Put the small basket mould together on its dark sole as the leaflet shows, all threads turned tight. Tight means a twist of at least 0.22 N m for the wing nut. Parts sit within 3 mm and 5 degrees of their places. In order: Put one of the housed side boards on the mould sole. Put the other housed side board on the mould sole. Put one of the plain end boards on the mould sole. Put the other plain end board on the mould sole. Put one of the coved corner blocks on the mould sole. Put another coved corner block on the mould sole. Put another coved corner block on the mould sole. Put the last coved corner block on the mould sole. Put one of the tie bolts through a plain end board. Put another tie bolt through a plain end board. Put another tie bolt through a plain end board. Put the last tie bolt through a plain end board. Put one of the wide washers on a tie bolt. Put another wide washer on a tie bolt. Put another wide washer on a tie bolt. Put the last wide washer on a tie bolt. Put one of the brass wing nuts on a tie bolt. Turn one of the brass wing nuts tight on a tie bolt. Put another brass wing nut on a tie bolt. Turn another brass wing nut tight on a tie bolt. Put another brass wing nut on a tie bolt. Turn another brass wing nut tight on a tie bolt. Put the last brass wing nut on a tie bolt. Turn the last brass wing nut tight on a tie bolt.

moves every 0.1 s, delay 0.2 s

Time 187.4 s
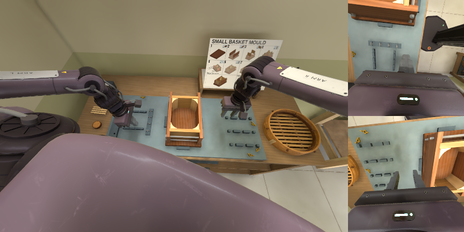C561 R569648333500600500400500504038e602549273 L455648319522597499497500400000e383546286 E525560

hold
hold
hold
hold
B500501501
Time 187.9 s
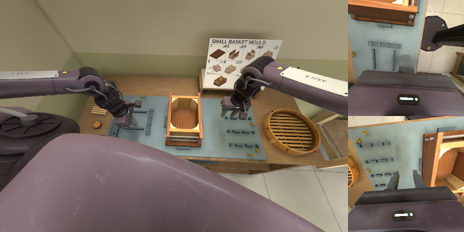C561 R569648333500600500400500504038e602549273 L455648319522597499497500400000e383546286 E525560

B498508509
B494520524
B490532539
B487539548
B487539548
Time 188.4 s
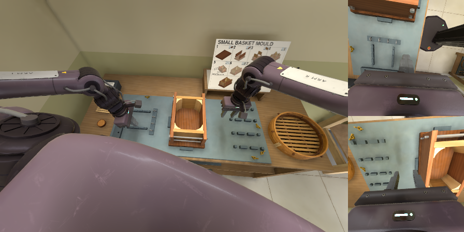C561 R567648333499600500400499504038e598549273 L453647319521598500497500400000e379545286 E525560

B489533541
B493522527
B497510512
B499509511
B499519524
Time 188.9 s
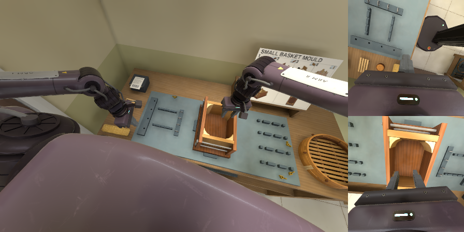C561 R571647332500600500400500504038e607549272 L458648319523597499497500400000e387546286 E525560

B497531539
L485503503500500499500 B495539547
B495541548
B496536540
L505498495 B497523526
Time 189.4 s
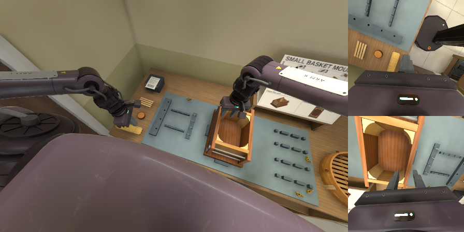C561 R567648333500600500400500503038e601549272 L454648319522598500497500400000e382545284 E525560

B498508510
hold
hold
hold
hold
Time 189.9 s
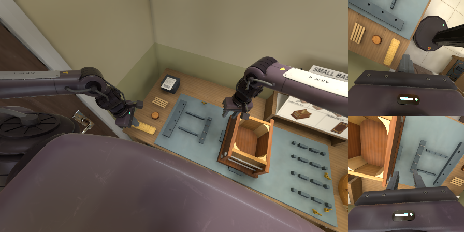C561 R569648333499600500400499504038e601549273 L456647319522598500497501400000e381546287 E525560

hold
hold
hold
hold
hold
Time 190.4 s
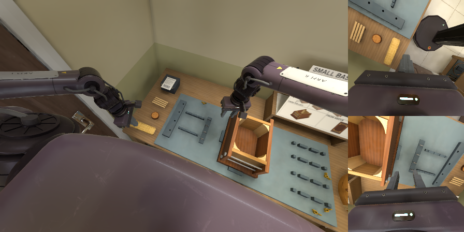C561 R569648333500600500400500504038e603549272 L455648319522597500497500400000e384546285 E525560

R500500499 L500500499
R498505499e497507503 L498506499e500507501
R498513499e498515502 L498514499e501515502
R500520498e498521502 L500520499e501521503
R501523498e498522502 L501522498e501522504
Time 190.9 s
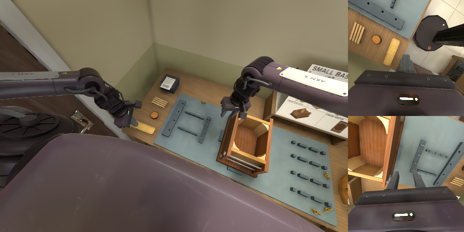C561 R569648333500600500400500504038e602550273 L455648319522598500497501400000e383546286 E525560

R502519498e498519502 L502519499e501519503
R501514499e498515502 L501514498e501516502
R500507499e499512501 L500507498e500514499
hold
hold
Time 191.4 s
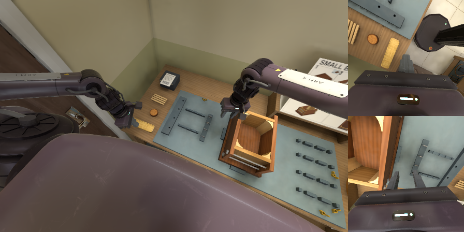C561 R569649333499600500400499504038e602550273 L455648319522598500497500400000e382546286 E525560

hold
hold
E499500
E487499
E462497
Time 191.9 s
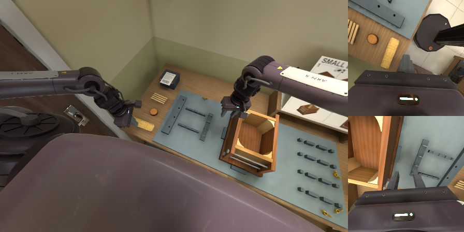C561 R569648333500600500400500504038e602549273 L455648319522598500497500400000e382546285 E525560

E429494
E397492
E373490
E362489
E364489
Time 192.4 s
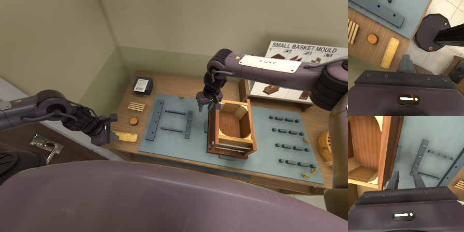C559 R525648350500600500406500465038e579550308 L425648294521598508536500407000e372546235 E502559

E380491
E407493
E443496
hold
hold
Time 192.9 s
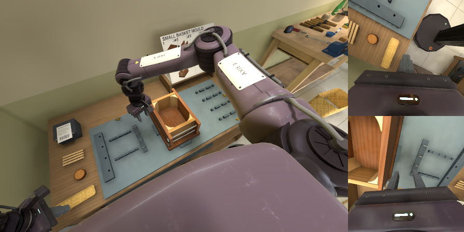C556 R454649342500600500443500418038e523551338 L404649239512598518582500443000e394547160 E467556

hold
hold
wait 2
R502490491 L503491510500501500500
R502482480501502501495 L506483524501503499500
R501483462504507503500 L510482545504510496500
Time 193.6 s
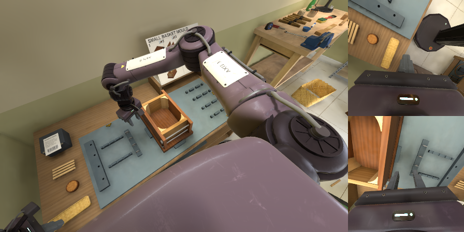C556 R451649340500600500446500416038e519550338 L404649235512598519584500446000e396548157 E465556

R502494448506513504492 L513489563506516493500
R501521452506515506500 L515507569507519492500
R500548465506515506500e486528494 L514524564507519493500
R500562478506515507500e485535491 L511531546506515494500
R500563486506514507500e492545490 L508527526505510496500
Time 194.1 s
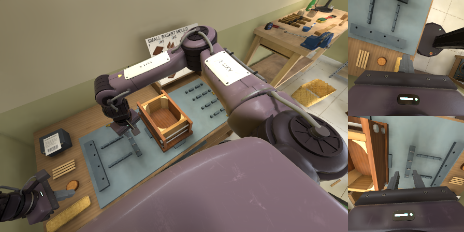C556 R450650319493599509431502428030e517556338 L409646265527594523568498427000e384564181 E465556

R502551490504509506500e502548490 L504516509
R503536493502505504500e507540491 L503504500502501500500
R503521497e505524494
R502510499e501510497
R500504500e501506498 L500500500
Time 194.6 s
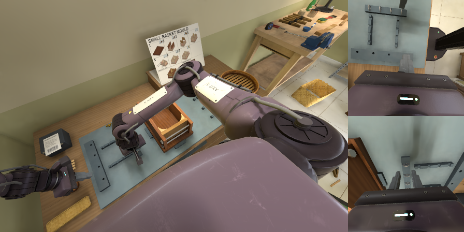C556 R451678312487598518419500442030e517576333 L412656275535590525558500419000e384570187 E465556

Re502506498
hold
R502499500
hold
hold
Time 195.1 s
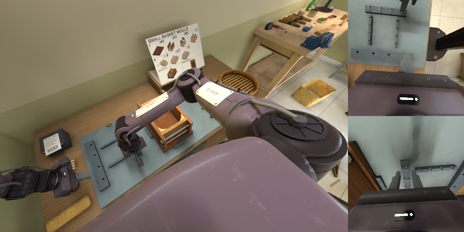C556 R450680312487597518419500442030e518578332 L412656275535590525558500419000e384570187 E465556

hold
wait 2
R501499499 L501499500
R500499499 L500499499
hold
hold
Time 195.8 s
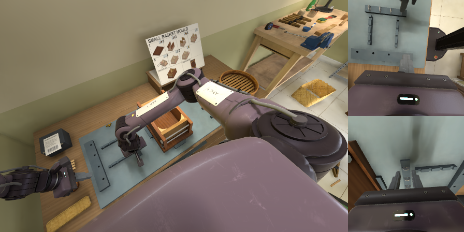C556 R450680312487597518419500442030e518578332 L412656275535590525558500419000e384570187 E465556

hold
R502511499
R502521499
R502521499
R501514500
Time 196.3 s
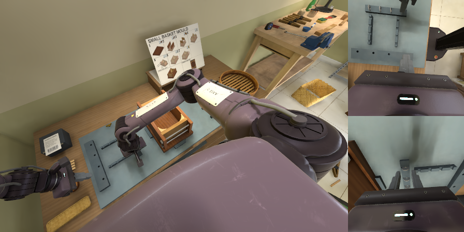C556 R450683311487598518419500442030e518581331 L411656275535590525558500419000e384569187 E465556

R502507500
hold
L502499500
R501499500500500500470
hold
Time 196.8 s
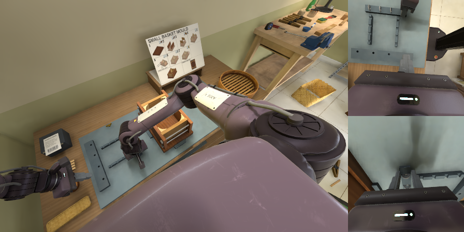C556 R450688311487597518419500442030e518583330 L411656275535590525558500419000e384569187 E465556

hold
hold
hold
hold
R501491500
R501480499500499500500
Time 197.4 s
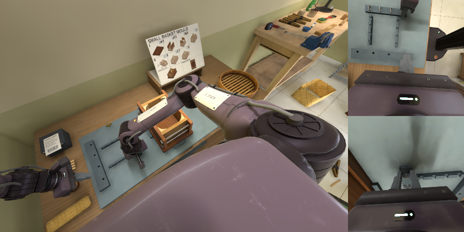C556 R450688312487598518419500442022e517583330 L411656275535590525558500419000e384570187 E465556

R501460499499492500500e503478511
R502443499499485499500e507466517
R504435500498481499500e512463517
R510436503498480499500e519464516
R523444510498480500500e535465517
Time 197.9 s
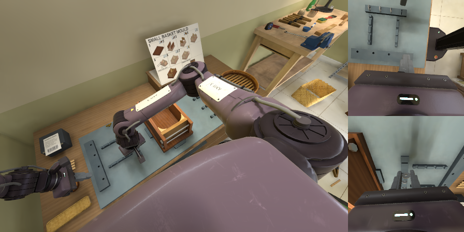C556 R451665311484598514431499427022e522570336 L412656275535590525558500419000e384569187 E465556

R538455517498480500500
R549471523498480501500
R557486527498480501500
R560495528498479502500
R559498528499480502500e573491485
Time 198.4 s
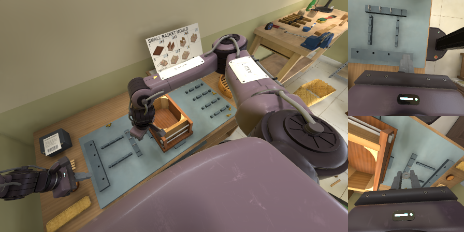C556 R471644322480598504463496407022e552556343 L412656275535590525558500419000e384569187 E465556

R558499528500480502500e568492478
R558499528500480503500e561495472
R559500527499480503500
R558500528500480504500 L504501501
R558503528500480504500 L524508513
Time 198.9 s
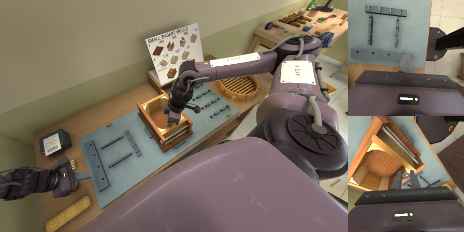C556 R502644338475597493501493400022e589553330 L411656275535590525558500419000e383569187 E465556

R556509527500480504500 L546516525501500499500
R549524524501480505500 L556520531
R540540520501480505500 L556520531501500499500e508526542
R525553512501481505500 L555519531501500498500
R512558504502482505500 L554519531502500498500
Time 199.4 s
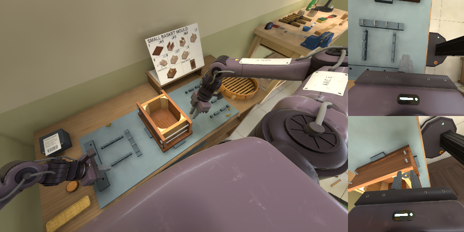C556 R529654352470594483538495408022e600554320 L433664288536590526558500419000e385581203 E465556

R503551499502485505500e476511520 L555520529
R500538497502490504500 L555519528502499499500
R499522498 L555518529502499498500
R500510497501499500500 L554518529
R500503498 L547516525501500499500
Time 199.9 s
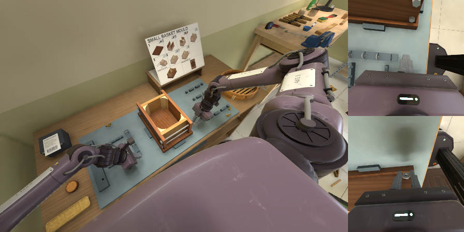C556 R533679353468592477558500419022e590559327 L464675305539588528559500419000e397595224 E465556

L537512520501500499500
L522507512501500499500
L510501506
L505499502
L505499502
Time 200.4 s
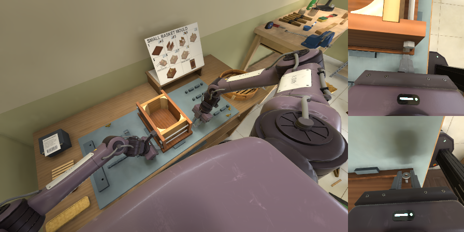C556 R532680352468592478558501419022e589560327 L480681315540587529559500419000e408600237 E465556

hold
L502499501
hold
L502498500
R499499499
R494500495
R490500492
